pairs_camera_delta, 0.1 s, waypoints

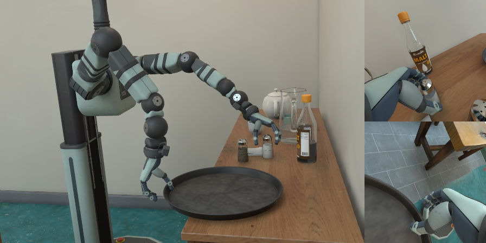R -62 215 1202, 54 81 23, -84 54 8, 47, tips 12 7 105, 18 66 105, 3 67 106, -11 67 102. L 306 73 1448, -1 96 -28, -95 8 29, 58, tips 13 -3 105, 18 -75 106, 3 -73 105, -10 -73 102. Camera 1295, -8 -97 -23

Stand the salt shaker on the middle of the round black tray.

R: position x=+7 y=+4 z=-18 rotation rx=+0.6 ry=+1.8 rz=-9.1 grip=-3 thumb thumb_x=+1 thumb_y=+2 thumb_z=+0 index index_x=+0 index_y=-3 index_z=+0 middle middle_x=+0 middle_y=-2 middle_z=+0 ring ring_x=+0 ring_y=-4 ring_z=+0 | L: position x=+0 y=+0 z=+1 rotation rx=+0.7 ry=+0.0 rz=-0.1 grip=-7 thumb thumb_x=+0 thumb_y=-3 thumb_z=+0 index index_x=+0 index_y=+4 index_z=+0 middle middle_x=+0 middle_y=+5 middle_z=+0 ring ring_x=+0 ring_y=+5 ring_z=+0
